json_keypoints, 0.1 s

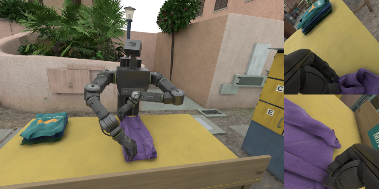R 662 -75 811, 0 1 -100, 29 96 1, 1, tips 12 34 104, 18 48 106, 3 49 105, -11 46 103, -25 49 93. L 295 -84 814, 1 -2 -100, -26 96 -2, 3, tips 13 -32 104, 18 -47 106, 3 -48 106, -11 -48 103, -25 -49 93. Base. Camera 1220 -166 1329, -92 22 -32, 21 98 7
{"right": {"points": [662.0, -76.2, 930.6, 659.1, -85.2, 810.5, 665.3, -64.9, 810.7], "thumb": [11.7, 34.4, 104.4], "index": [17.6, 47.5, 105.8], "middle": [2.9, 48.8, 104.8], "ring": [-10.8, 45.9, 102.7], "little": [-25.0, 48.5, 93.0]}, "left": {"points": [294.1, -82.0, 933.9, 291.9, -73.4, 813.7, 297.8, -95.3, 814.1], "thumb": [12.8, -32.5, 104.1], "index": [17.7, -47.2, 106.2], "middle": [3.5, -48.4, 106.0], "ring": [-11.3, -47.7, 103.3], "little": [-25.5, -49.4, 93.0]}, "base": [0.0, 0.0, 0.000]}

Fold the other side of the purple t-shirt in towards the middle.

{"right": {"points": [661.1, -73.1, 930.4, 653.1, -98.2, 809.8, 669.9, -42.6, 811.0], "thumb": [12.7, 12.4, 103.4], "index": [17.6, 66.5, 104.8], "middle": [3.9, 65.8, 104.8], "ring": [-10.6, 60.4, 102.3], "little": [-23.8, 62.3, 92.2]}, "left": {"points": [294.7, -78.5, 934.0, 287.7, -52.5, 813.5, 302.5, -108.0, 814.4], "thumb": [12.8, -12.5, 104.1], "index": [17.7, -66.2, 105.2], "middle": [3.5, -64.4, 105.0], "ring": [-10.3, -62.7, 102.3], "little": [-24.0, -63.6, 92.2]}, "base": [-0.1, -0.1, 0.000]}
